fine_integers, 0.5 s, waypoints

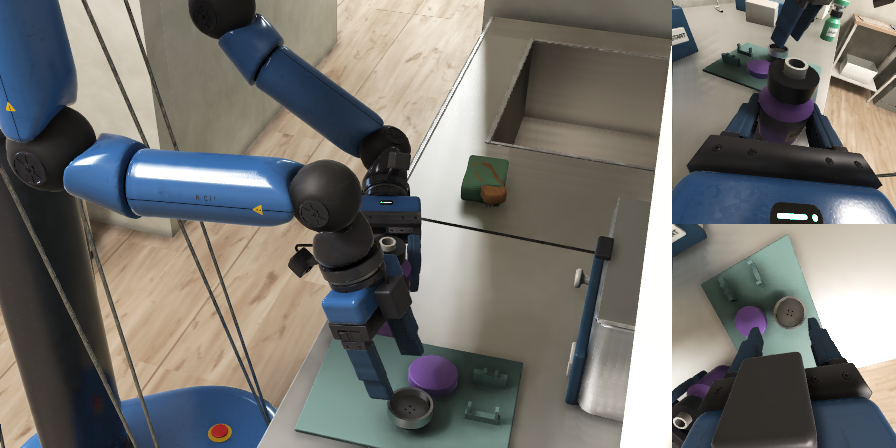R 490 -257 75, 37 -8 -93, -28 -96 -3, 66. L 446 -71 46, 19 -93 -30, -98 -20 0, 63. Base. Camera 601 -983 799, -19 79 -58, 97 23 -1
49048,-25696,7478,30226,-4472,5967,6593,44586,-7051,4573,16052,-13074,11720,6274,0,0,0

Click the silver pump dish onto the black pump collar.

49415,-27384,6853,30383,-2089,6422,6593,44652,-7118,4457,16035,-13104,11683,5697,19,16,2
